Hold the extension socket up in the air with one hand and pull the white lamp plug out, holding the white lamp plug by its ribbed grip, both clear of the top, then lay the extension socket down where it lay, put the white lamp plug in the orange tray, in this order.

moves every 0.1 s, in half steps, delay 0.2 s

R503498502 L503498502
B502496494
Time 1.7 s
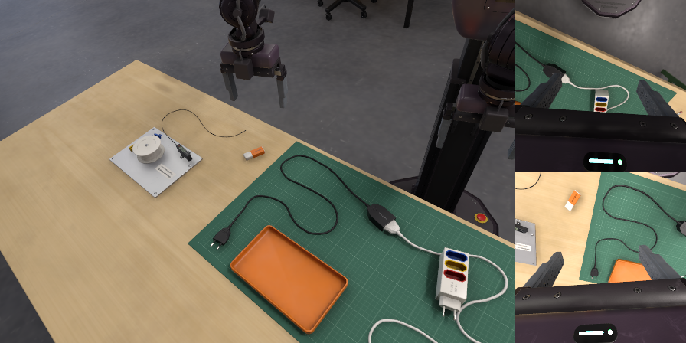C548 R482620410500600500592500461110e512529476 L586635372500600500592500461110e646515372

B506488479
L499500502 B511478463
B514473456
B513475460
B508484474
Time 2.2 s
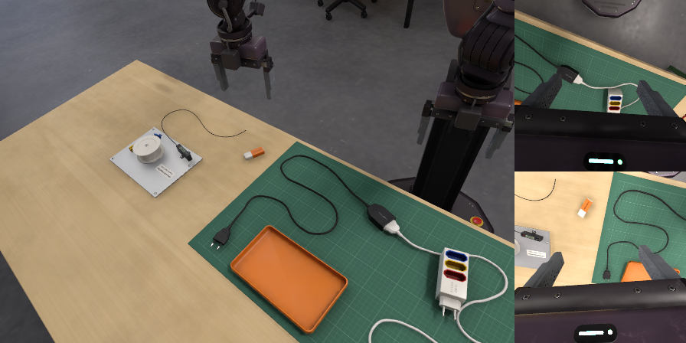C548 R470620424500600500588500453110e505529487 L570635376500600500588500453110e628515371

hold
hold
hold
hold
hold
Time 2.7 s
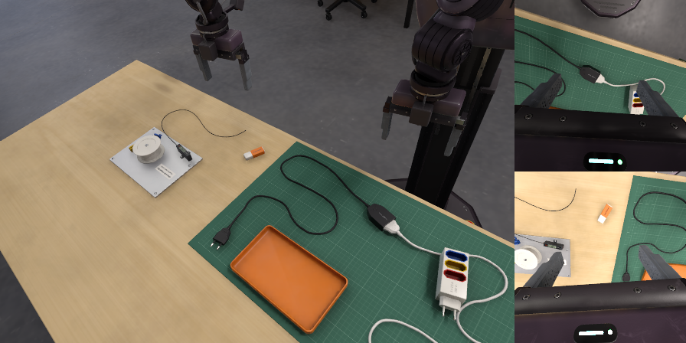C548 R466619431500600500586500449110e503529493 L563635379500600500586500449110e622514371

hold
hold
hold
hold
hold
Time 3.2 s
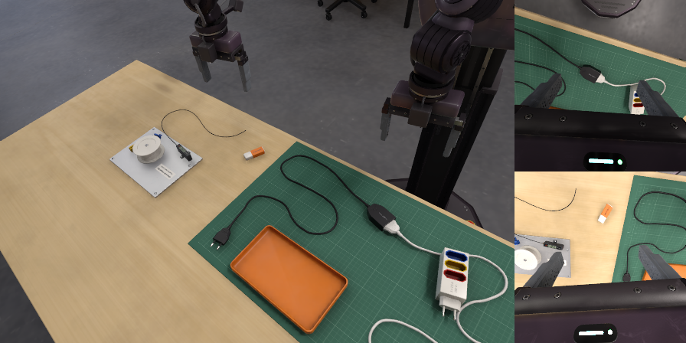C548 R463621432501600500586499449110e503529493 L560635380501600500586500448110e620515371

R504502501 L503502500
R499514502e498514493 L499512502e493516502
R498526503e498528493 L498526503e496530502
R500536503e498538496 L500536503e497542500
R504544501e496544495 L504546501e494546498
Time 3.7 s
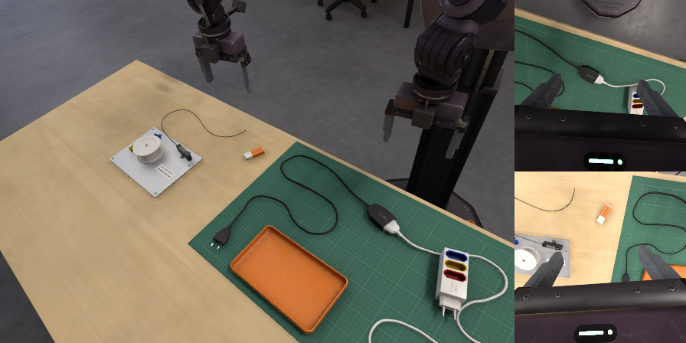C548 R464625432501600500586500449110e503532492 L561639379500600500586500449110e620518371

R507548500e495546494 L506548499e492548497
R504544501e496544495 L504546501e493546500
R504540501e498542496 L503540500e494544501
R503538502e498540496 L503538500e497542500
R503536502e499538494 L502536501e497542500
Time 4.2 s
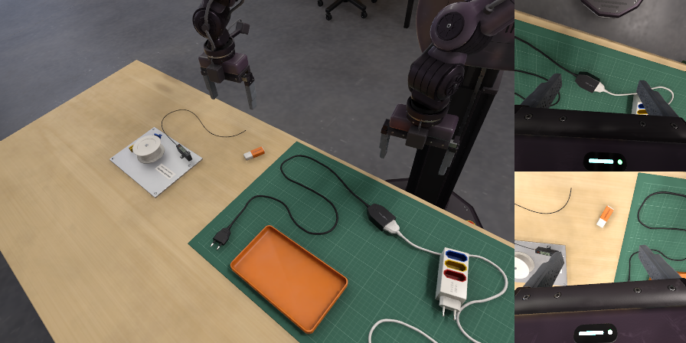C548 R464636431500600500586500449110e502545493 L561651379500600500586500449110e619530371

R504536501e498540493 L503538502e497542500
R504536501e496542495 L503538500e497542500
R502538501e496540495 L503538500e497542500
R502538501e498540493 L502538501e496542499
R503532502e499536494 L503532502e499540502
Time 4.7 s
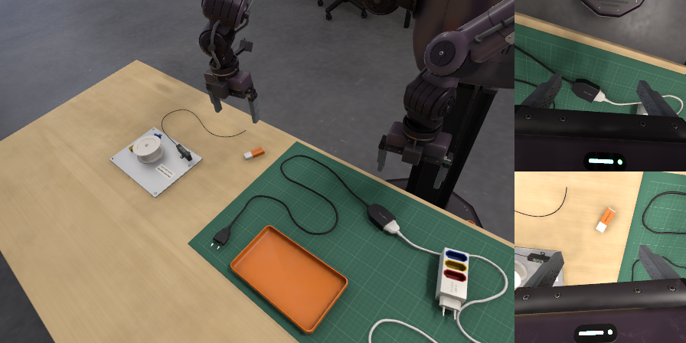C548 R464648431500600500586500449110e502556493 L561662379500600500586500449110e619541371

R504518501e502530497 L504520501e503532502
R504504501
L504500501
L502500501
hold
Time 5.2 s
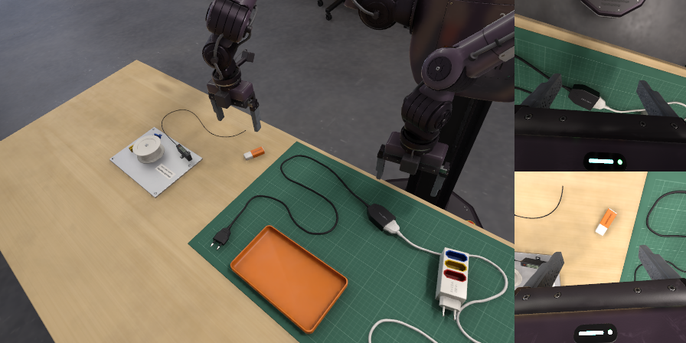C548 R464652431500600500586500449110e503562493 L561667379500600500586500449110e621547371

hold
R516502492497496500460 L505496496502496504460
R533506479493490500460 L506490492503492510460
R554510460488480499460 L506482485504486518460
R573516445484472501460 L507476478504480525500
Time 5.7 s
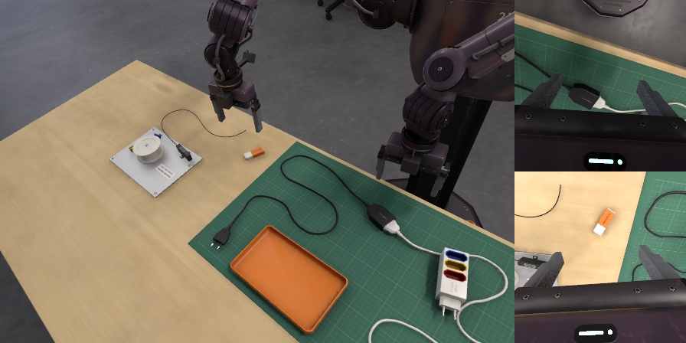C548 R467653429501600497588498452108e502563494 L561667378497600501587503451110e623547369

R583518437482470501472 L507474473505478526500
R586518437480468500500 L507472473507476528460
R585518436480468500500 L507470473506476529460
R587520435481468499500e486514485 L507470473506476529470
R587520435480468497500e487508478 L506470472507476528500
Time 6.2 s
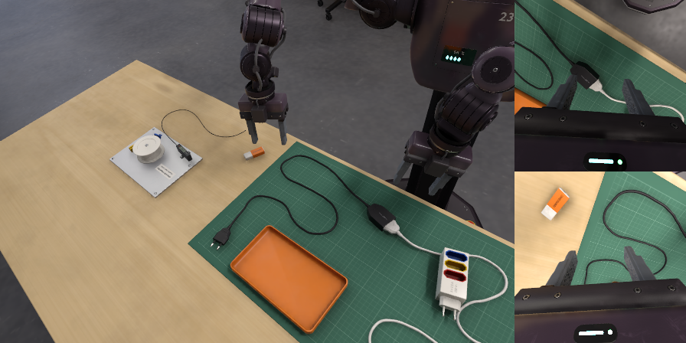C548 R489659412503598481598493480066e500570496 L563659371471596503591529472052e643545359

R586518437478468499500 L507470470507476528500e574520470
R586518437480468500500 L507468470506478529500e582540459
R589518436480468500500 L509470472506478529500e586558454
R590518435480466500500 L510470470507476528500e584566460
R587518435480466500500 L510468470507476528500e579562474
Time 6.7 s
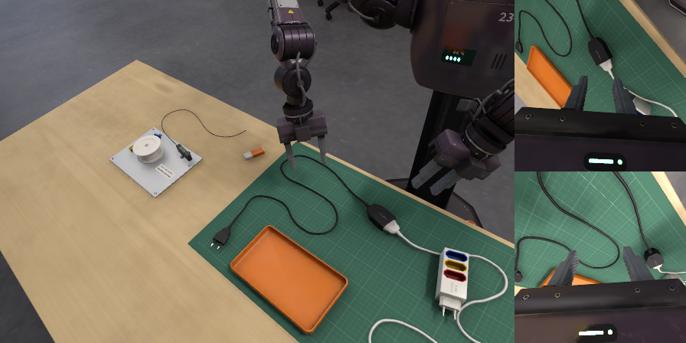C548 R515665392513592464598492516066e496569486 L564650362443582499582556497036e666554350

R586518437480468497500 L510468470506476529500e576562481
R586518437480468497500 L509468472506476529500e570558489
R585516438480468500500 L509468472505476526500e561548498
R580516445480470500500 L509470472505478526500e553548502
R561512458486478499500 L507478480503484520500e542542501
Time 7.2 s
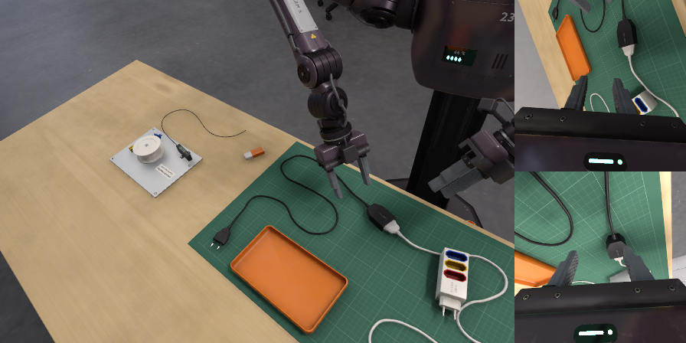C548 R537670376525586455590496543066e494567465 L566642354427567489565574516036e686570346

R537506473491486498500 L506486489502490511500e523530499
R516502489 L502492497501496506500
R503500500497498500500 L499496502
R500500503 L499498504500500500500
hold
